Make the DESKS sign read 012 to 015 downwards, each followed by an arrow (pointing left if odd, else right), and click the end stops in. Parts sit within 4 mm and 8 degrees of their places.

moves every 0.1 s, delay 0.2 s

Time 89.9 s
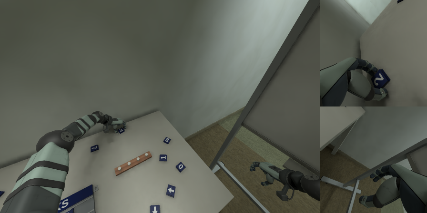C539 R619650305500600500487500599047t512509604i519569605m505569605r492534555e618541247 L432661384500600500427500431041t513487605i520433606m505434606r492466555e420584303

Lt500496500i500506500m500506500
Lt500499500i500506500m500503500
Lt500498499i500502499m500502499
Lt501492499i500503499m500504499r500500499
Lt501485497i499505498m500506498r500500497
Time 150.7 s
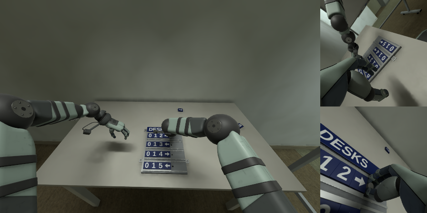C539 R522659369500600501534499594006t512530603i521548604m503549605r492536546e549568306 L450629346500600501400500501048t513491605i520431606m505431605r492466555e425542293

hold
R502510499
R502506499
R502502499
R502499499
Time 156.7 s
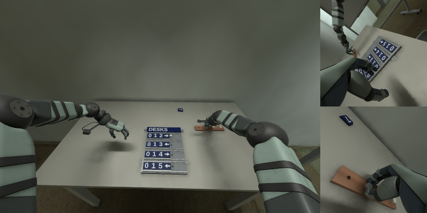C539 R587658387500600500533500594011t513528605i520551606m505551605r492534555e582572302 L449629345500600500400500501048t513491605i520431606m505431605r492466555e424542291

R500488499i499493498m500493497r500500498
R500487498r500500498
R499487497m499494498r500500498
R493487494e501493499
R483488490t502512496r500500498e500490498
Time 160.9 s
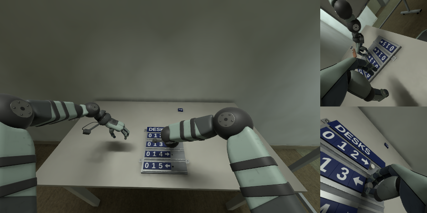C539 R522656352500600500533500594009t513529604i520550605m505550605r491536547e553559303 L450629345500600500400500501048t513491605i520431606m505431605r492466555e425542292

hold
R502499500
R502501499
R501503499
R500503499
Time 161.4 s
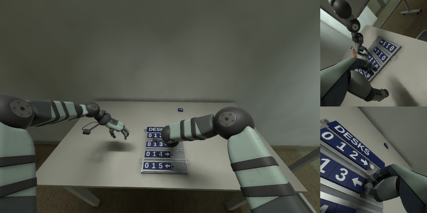C539 R522656352500600500533500594009t513528604i520550605m505549605r491536547e553559303 L450629345500600500400500501048t513491605i520431606m505431605r492466555e424542291

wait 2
R501499499
hold
Rt501515495m500494497
R501500499t502521492i498489496m500491495
R501501499t502522491m500490495
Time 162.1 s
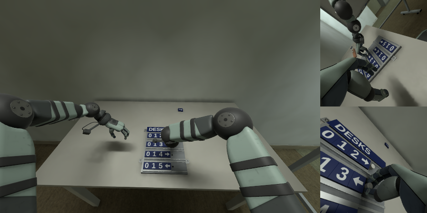C539 R522657352500600500533500594009t512528604i520550605m505549605r491536547e553560303 L450629345500600500400500501048t513491605i520431606m505431605r492466555e424542291

R501503499i498488495
R501503499
R501504499
R501505499
R501506499
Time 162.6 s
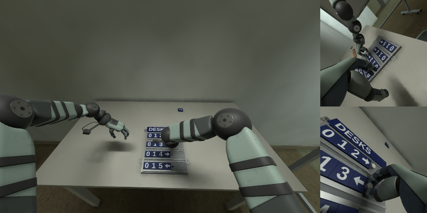C539 R522658352500600500533500594008t512529604i521549605m505549605r491536547e552561304 L450629345500600500400500501048t513491605i520431606m505431605r492466555e424542292

R501507499
R501507498
R501507498t504522491i497490496
hold
hold
R501509498t506530485i498486494m499487493
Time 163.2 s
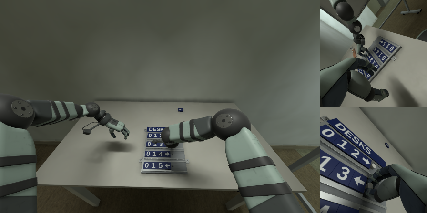C539 R522658353500600501533499594008t511528604i520549605m505549605r491536547e552561305 L450629346500600501400500501048t513491605i520431606m505431605r492466555e425542292

R501511498t506532484i498485494m499486493
R501513498
R501514499t505532484
hold
hold
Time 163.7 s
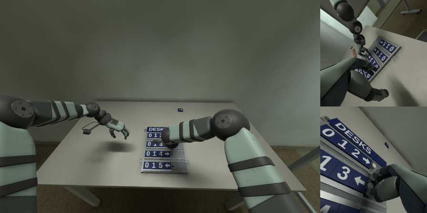C539 R522659354500600501533499594007t511529604i522547604m505549605r491536547e552562306 L450629346500600501400500501048t513491605i520431606m505431605r492466555e425542293

R501510499
R501506499
R501502499
R501498499
R501497499
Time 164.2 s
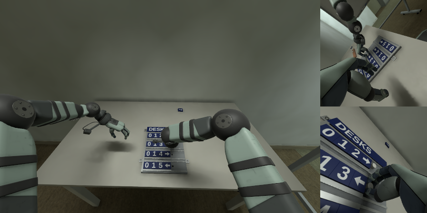C539 R522659353500600500533500594007t511529604i522547604m505549605r491536547e552561304 L450630346500600500400500501048t513491605i520431606m505431605r492466555e424542292

R501496499
hold
Rm499485491
hold
hold
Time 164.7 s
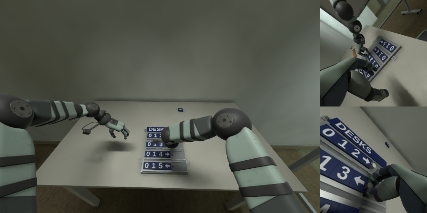C539 R522658352500600499533501594006t511530604i522548605m503548605r491536547e552560303 L450629345500600500400500501048t513491605i520431606m505431605r492466555e424542291

R501497501501500500500i494483492m503495498
Rt503520491i496488495m501499500
R501499502t500504499i500495499m499502502
R500500502t499499500i505496499m498504502
Ri501498500
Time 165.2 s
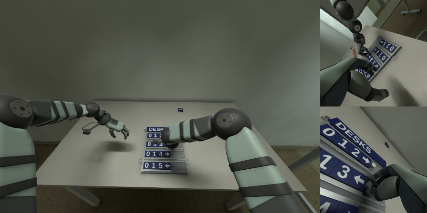C539 R522658352500600500533500594002t512530604i521552606m504538599r491536547e552561304 L450629346500600500400500501048t513491605i520431606m505431605r492466555e424542292

R501498501t500500499i501500499m498506502
R501496500
R500493500t500497499i500503499m498512504r500499502
R500490499t501493500i499507500m500518505r500499504
R503486499t501490500i499508500m502515503r501498505
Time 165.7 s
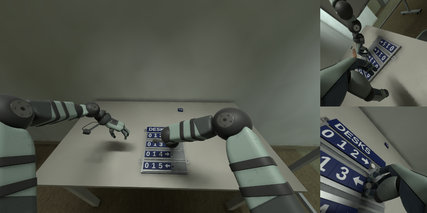C539 R522657352500600500533500594009t512527604i523552605m501545601r491535548e552559303 L450629345500600500400500501048t513491605i520431606m505431605r492466555e424542291

R510483502t501494501i498505501m502509502r501499505
R521482507i498502500m502503501r500500504
R536483514m502501501e531492497
R548485520
R555489523r500500501
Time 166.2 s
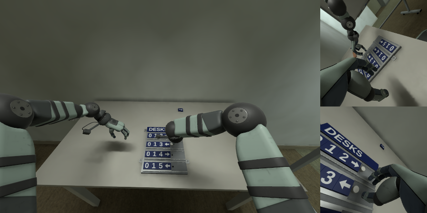C539 R530648356500600500533500594028t513519605i520559605m504560605r491534555e561554301 L450629345500600500400500501048t513491605i520431606m505431605r492466555e425542291

R556492524
R556495524
R556496524
R557499524
R556501523
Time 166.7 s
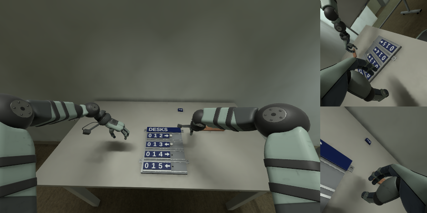C539 R559645369500600500533500594028t513519605i520559605m505560605r491534555e579553298 L450629345500600500400500501048t513491605i520431606m505431605r492466555e424542291

R556503523
R555505523
R554508523
R548508520
R534507514
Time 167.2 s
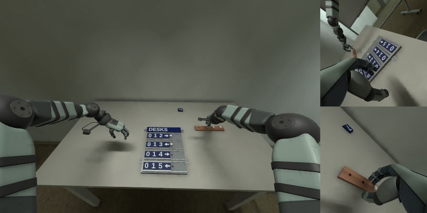C539 R589648382500600499533501594028t513519605i520559605m505560605r491534555e587562298 L449629345500600500400500501048t513491605i520431606m505431605r492466555e424542291

R521505508
R509503503
hold
hold
hold
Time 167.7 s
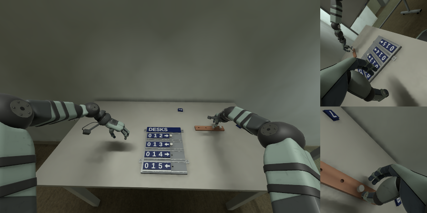C539 R600650387500600500533500594028t513519605i520559605m505560605r491534555e588570299 L449629345500600500400500501048t513491605i520431606m505431605r492466555e424542291

hold
hold
R498499498
hold
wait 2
R500505499
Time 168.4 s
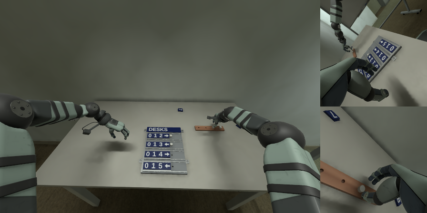C539 R599650387500600500533500594028t513519605i520559605m505560605r491534555e587569299 L449629345500600500400500501048t513491605i520431606m505431605r492466555e424542291

R500511498
R500514498
R500513498t500503500i500499500m501498500
R500510499t500506500i500496500m501495500
R500507499m500495500
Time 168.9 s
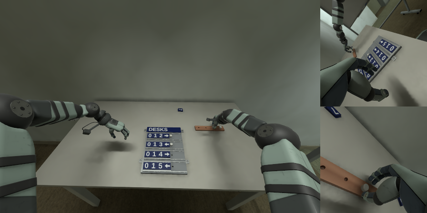C539 R599656387500600500533500594027t513519605i520559605m505559605r491534555e587573300 L449629345500600500400500501048t513491605i520431606m505431605r492466555e424542291

Rt500505500i500496500m500495500
Rt500505500i500496500m500495500
R500499498t500505500i500496500m500495500
Rt500505500i500496500m500495500
Rt500500499i500496500m500499499
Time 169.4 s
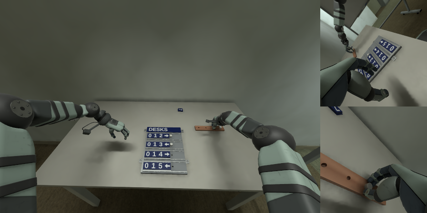C539 R599658387500600500533500594013t513527605i520553605m506552606r491534555e587575301 L449629345500600500400500501048t513491605i520431606m505431605r492466555e424542291

Rt500500499i500495500m500500499
R500497498t500507498i500499499m500497498
R500493498t501512497i499499499m499494498r500500498
R500490498t501512497i499498499
R499488498i499496499r500500498
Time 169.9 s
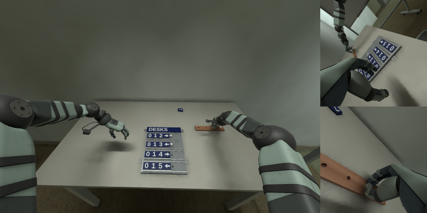C539 R599657387500600500533500594010t513528604i520551605m505551605r491534555e587574300 L449629345500600500400500501048t513491605i520431606m505431605r492466555e424542291

R500486498t500509498m500494498r500500498
R499486498r500500498
R493488494r500500498
R485490489e504488495
R472490481t500510497r500500498
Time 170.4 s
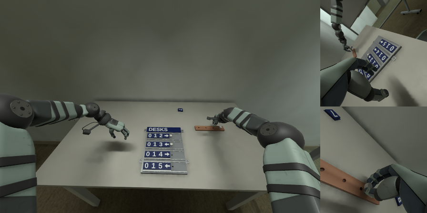C539 R598651386500600500534500594010t513529605i520551605m505551606r491534552e588568299 L449629345500600500400500501048t513491605i520431606m505431605r492466555e424542291

R461490473r500500498
R453491469t500511497m500494498r500501498
R451493467i499495498r500501498
R451495467t500511496r500501498
R451496467
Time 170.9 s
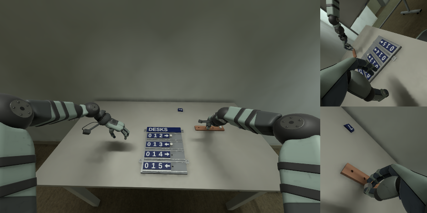C539 R578646373500600500533500594009t513529605i520551605m505551606r491535549e589556295 L449629345500600500400500501048t513491605i520431606m505431605r492466555e424542291

R451498467
R451500467t500509498i499496499r500501499
R451501467e475496507
R452502467
R452505467
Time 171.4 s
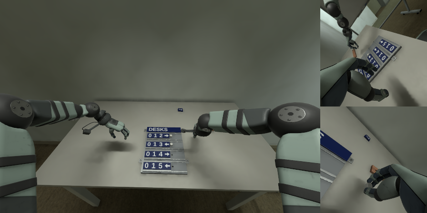C539 R552645356500600501533499594010t513528605i520551605m505551606r491536547e578550296 L450629345500600500400500501048t513491605i520431606m505431605r492466555e424542291

R453506468
R454508469
R457508470
R468508477
R480507485
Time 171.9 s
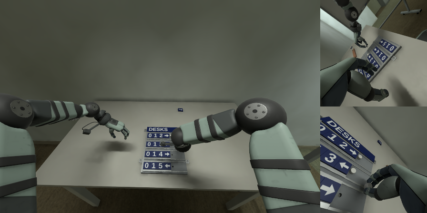C539 R527649339500600500533500594010t513528605i520551605m505551606r491536547e558550300 L450629345500600500400500501048t513491605i520431606m505431605r492466555e425542291

R492504493
R498500498
hold
hold
hold
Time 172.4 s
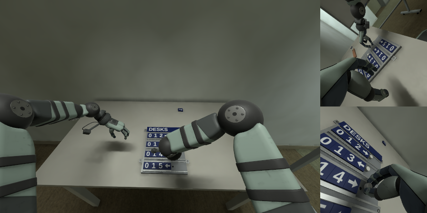C539 R521651335500600500533500594010t513528605i520551605m505551606r491536547e552551300 L450629345500600500400500501048t513491605i520431606m505431605r492466555e424542291

hold
hold
R502500500
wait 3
R501505499500499500500
R501510499
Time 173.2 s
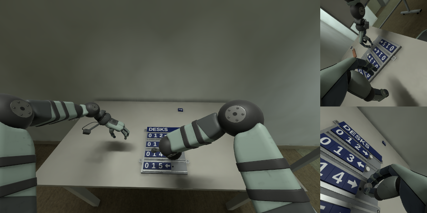C539 R522651336500600500533500594010t513528605i520551605m505551606r491536547e552551300 L450629345500600500400500501048t513491605i520431606m505431605r492466555e424542291

R501511500500499500500
R501508500
R501505499
R501504498
R501503499
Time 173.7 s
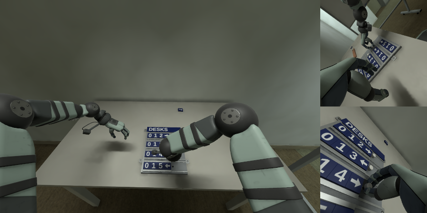C539 R522655336500600500532500595010t513528605i520551605m505551606r491536547e551555301 L450629345500600500400500501048t513491605i520431606m505431605r492466555e424542291

R501503499
R501502499t500511497
Rt500512496
hold
hold
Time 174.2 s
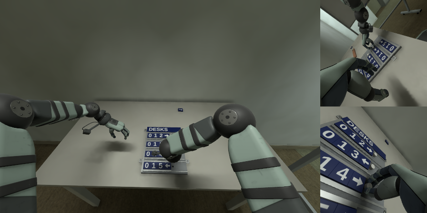C539 R522657336500600500532500595010t513528605i520551605m505550606r491536547e551556302 L450629345500600500400500501048t513491605i520431606m505431605r492466555e425542291

R501500499t501515495i499494498m500493497
R501501499t501520492i499491497m500489495
R501503499t501521491
R501503499i498491496m499489495
R501504499
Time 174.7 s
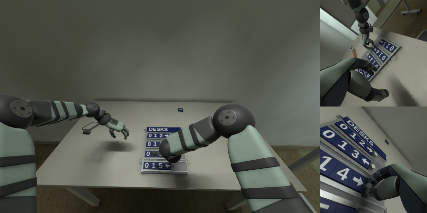C539 R522657336500600500532500595008t513529605i520550605m506550606r491536547e551556302 L450629345500600500400500501048t513491605i520431606m505431605r492466555e425542291

R501506499t502523490i498490496m499488494
R502507499
R502508499
Ri498491497e502508503
hold
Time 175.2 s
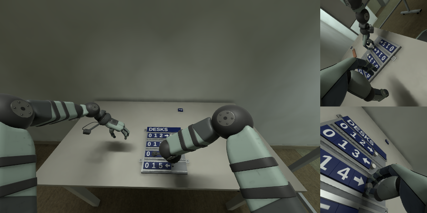C539 R522658337500600501532499595008t512528605i520549604m506549605r491536547e551557303 L450629346500600501400500501048t513491605i520431606m505431605r492466555e425542292

hold
Rm499490496
hold
R501505499
R501503499
R501500499
R501499499
R501498499
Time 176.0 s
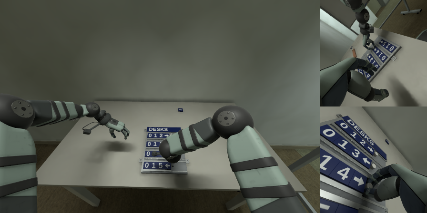C539 R522658336500600500532500595009t512528605i520549605m506550605r491536547e551557303 L450629346500600500400500501048t513491605i520431606m505431605r492466555e425542292

R501497499
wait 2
R501499499t501513496i499495498m499494497
R501500499t500500499i500499500m500499500
Rt500499500i500501500m500501500
R501499499
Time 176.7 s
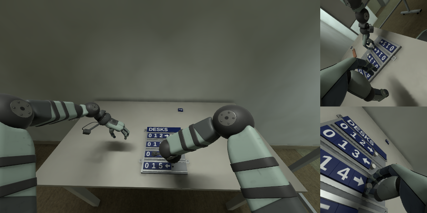C539 R522658336500600500532500595010t512527605i520550605m506550606r491536547e551557302 L450629345500600500400500501048t513491605i520431606m505431605r492466555e425542291

R501496499t500501500i500501500m500502500
R501493498t500500499i500501500
R501490498t500496500i500505500m500505500
R502487500t500492500i500509500m500508500r500499504
R508484503t500493500i500507500
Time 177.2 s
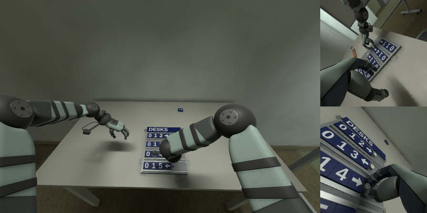C539 R522655336500600500532500595015t512525604i520553605m506553606r491536547e552555302 L450629345500600500400500501048t513491605i520431606m505431605r492466555e424542291

R518483508t500496500m499504500r500499504
R533484517r500499504
R546486524r500499504
R554490528r500499503e549498493
R557492530r500499502e548502491
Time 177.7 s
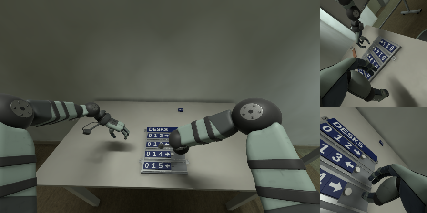C539 R535647343500600500532500595029t512518605i520560605m505560606r491534553e565549299 L450629345500600500400500501048t513491605i520431606m505431605r492466555e425542291

R557494530e542505490
R557495531e537507490
R557497531e531510492
R556499530e525512494
R557500530e519515497
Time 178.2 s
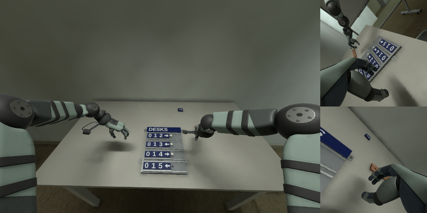C539 R564645360500600500532500595029t512518605i520560605m505560606r491533555e587551294 L449629345500600500400500501048t513491605i520431606m505431605r492466555e424542291

R557502530e514517500
R556504530e509521504
R556504530501501500500e504526508
R554506529
R550507527
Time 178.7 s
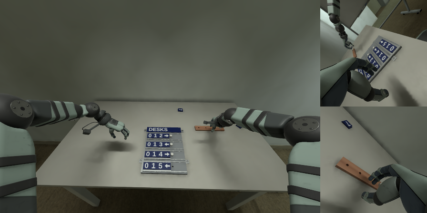C539 R595647377500600499533501595029t512518605i520560605m505560606r491533555e594560293 L449629345500600500400500501048t513491605i520431606m505431605r492466555e424542291

R538506520501500499500
R524505513
R512502506
hold
hold
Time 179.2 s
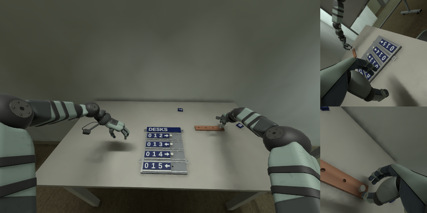C539 R612650387500600500533500594029t512518605i520560605m505560606r491533555e591574298 L449629345500600500400500501048t513491605i520431606m505431605r492466555e424541291

hold
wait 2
R499499498
R498499497
hold
hold
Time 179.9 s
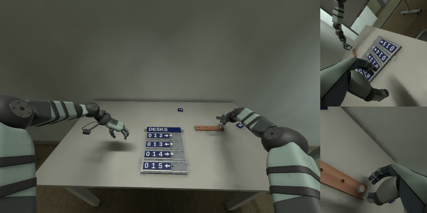C539 R612650387500600500533500594029t512518605i520560605m505560606r491533555e592573298 L449629345500600500400500501048t513491605i520431606m505431605r492466555e424542291

hold
R500505498
R500511498
R500513498
R499512499t500503500i500499500m500497499
R499510499t500506500i500496500m500494499
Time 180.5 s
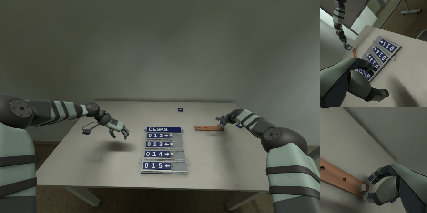C539 R612653386500600500533500594029t512518605i520560605m505560606r491533555e591576298 L449629345500600500400500501048t513491605i520431606m505431605r492466555e424542291

R499507498
Rt500505500i500496500m500495500
R500500498t500505500i500496500m500496500
Rt500505500i500496500m500496500
Rt500505500i500496500m500495500
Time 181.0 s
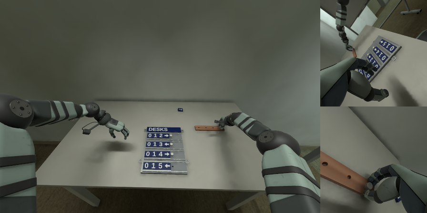C539 R612658386500600500533500594017t512525605i520555605m505553605r491533555e591579299 L449629345500600500400500501048t513491605i520431606m505431605r492466555e424542291

Ri500495500m500495500
Ri500499500m500499500
R499496498t501508497i499498499m500498498r500500499
R499493498t502512495i499496498m500496497r500500498
R500489498t502513495i499494498m500495497r500500497
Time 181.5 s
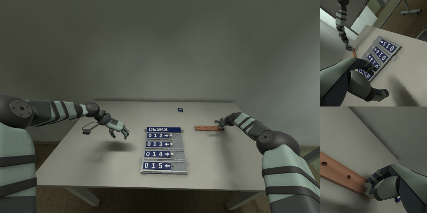C539 R612657386500600500533500594010t512528605i520552606m505550605r491533555e591578299 L449629345500600500400500501048t513491605i520431606m505431605r492466555e424542291

R500488498t501512496m500494498
R500487498t501511497i499493498r500500498
R499487497r500500498
R493489493r500500498
R484490488
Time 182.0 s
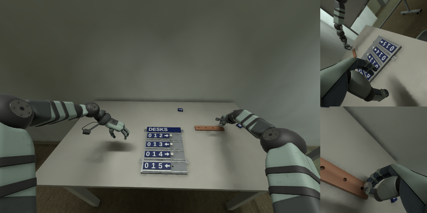C539 R612652386500600500533500594009t513529604i520552605m506550605r491533551e592574298 L449629345500600500400500501048t513491605i520431606m505431605r492466555e424542291

R471490478r500501498
R459490469
R452491463e507473488
R450493462r500501498
R449495462499500501500
